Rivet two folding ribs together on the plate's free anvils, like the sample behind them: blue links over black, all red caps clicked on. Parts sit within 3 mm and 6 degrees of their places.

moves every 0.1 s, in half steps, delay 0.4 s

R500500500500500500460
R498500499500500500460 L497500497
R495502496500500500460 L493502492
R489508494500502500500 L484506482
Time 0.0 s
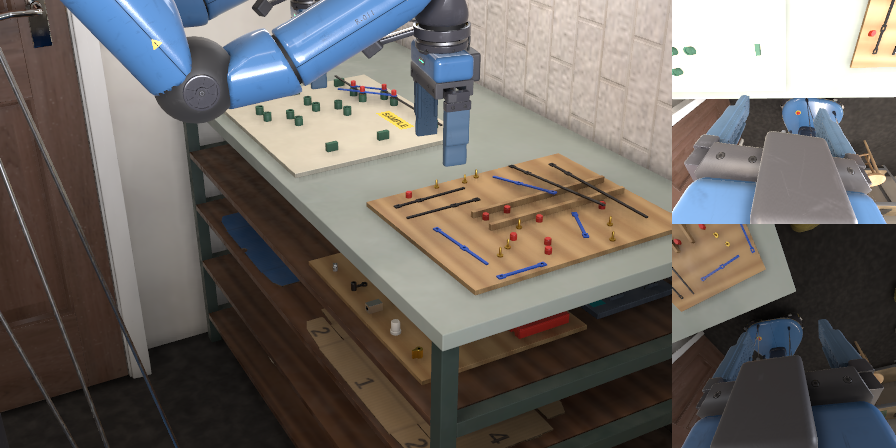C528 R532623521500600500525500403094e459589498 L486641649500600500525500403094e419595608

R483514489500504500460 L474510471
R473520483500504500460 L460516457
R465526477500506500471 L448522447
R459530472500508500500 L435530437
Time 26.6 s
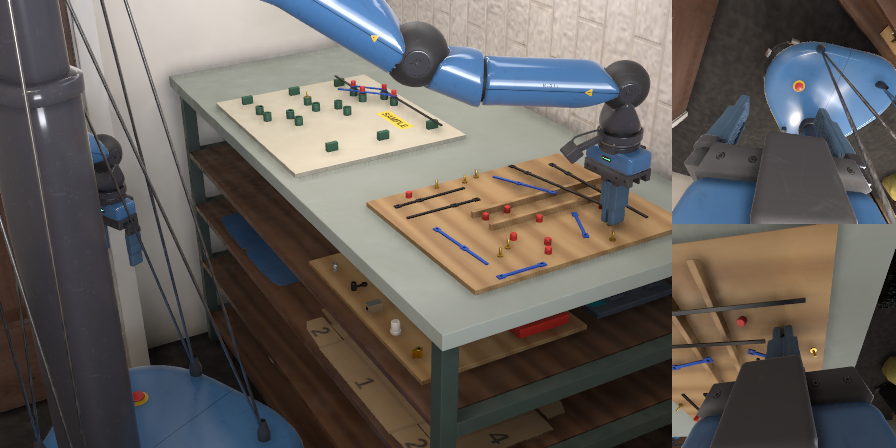C528 R609684584503600502552500415003e528611585 L380740667500600500579500439094e340635615

R500488500
R498474499
R494466504
R489462513
R480466529
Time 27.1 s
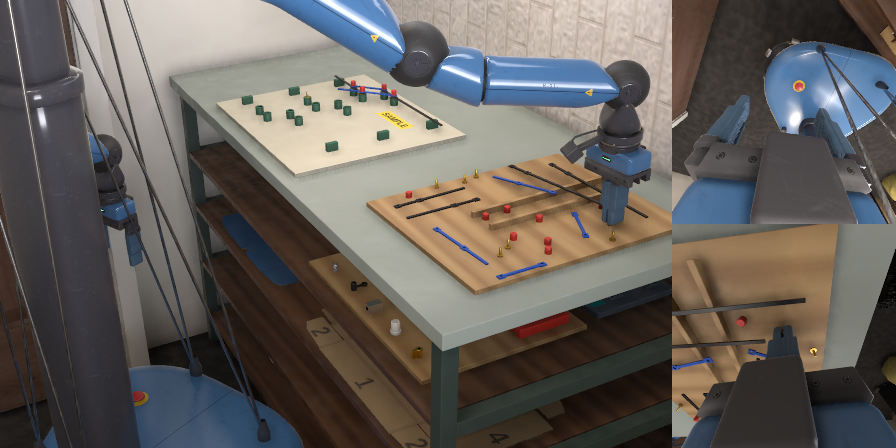C528 R609683584503600502552500415002e528611585 L380740667500600500579500439094e340635615

R470474545
R456488561499498502500
R444496578
R433500593
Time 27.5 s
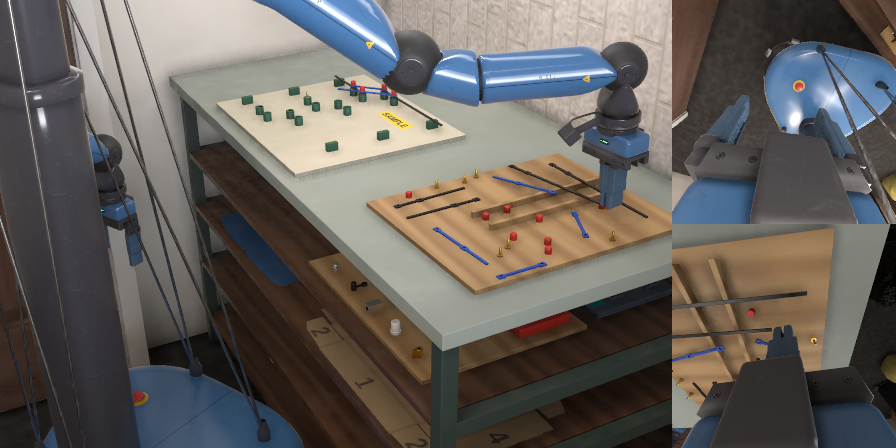C528 R607675587504600502552500415002e524616587 L380740667500600500579500439094e340635615

R426500601500498500500
R421500602
R421500602
R421502602501498503500
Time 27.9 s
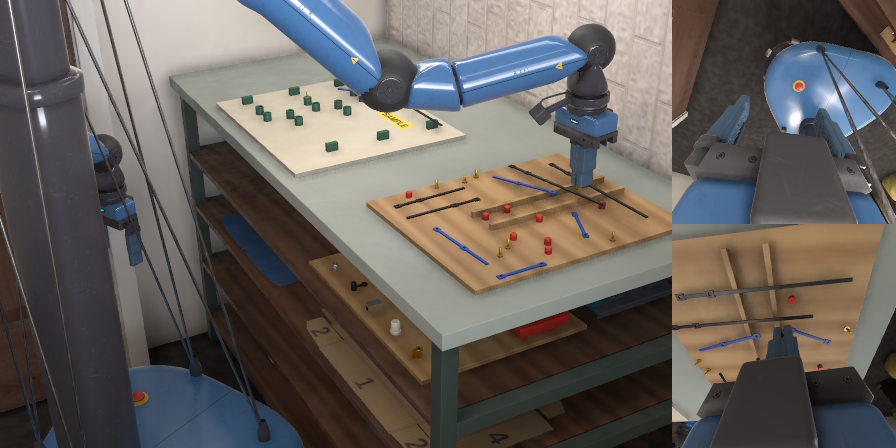C528 R595673604503600502553500415002e514626594 L380740667500600500579500439094e340635616

R420502604
R419500603500498500500
R417500601500498500500
R417500601502498501500
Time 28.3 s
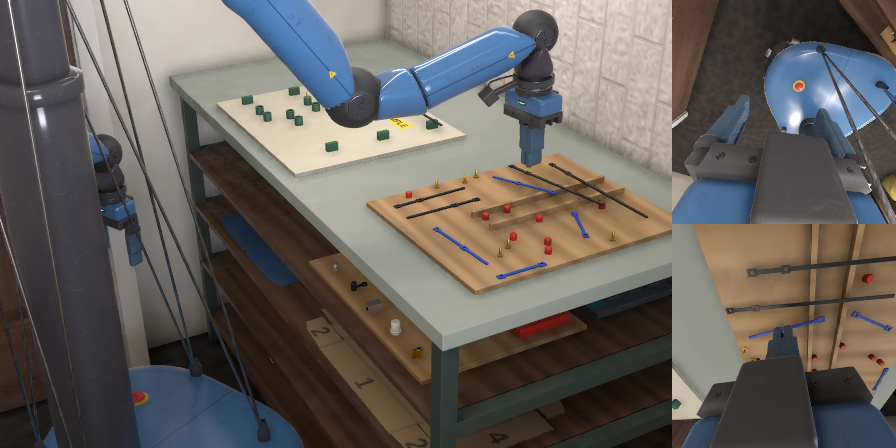C528 R577673626503600501554500416002e502634602 L380740667500600500579500439094e340635616

R418500599
R416500598502498501500
R416500598
R414500598499498502500
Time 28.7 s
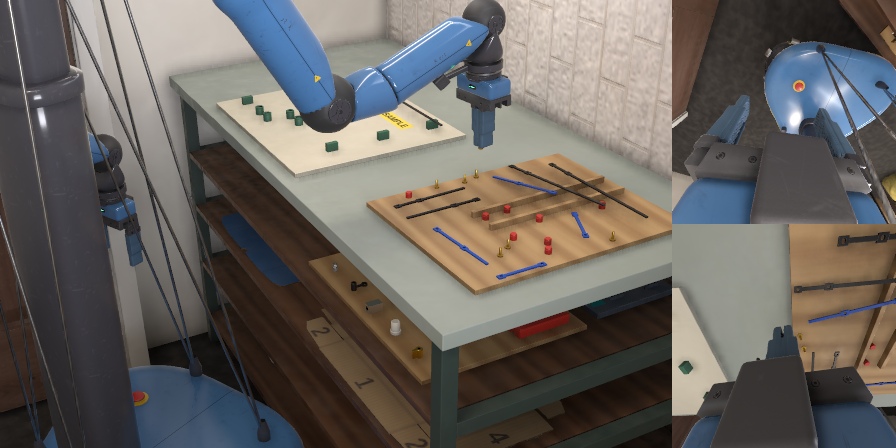C528 R559673649503600501555499417002e491638609 L380740667500600500579500439094e340635616

R414500598
R412500597502498501500
R413500595502498501500
R413498595502498501500
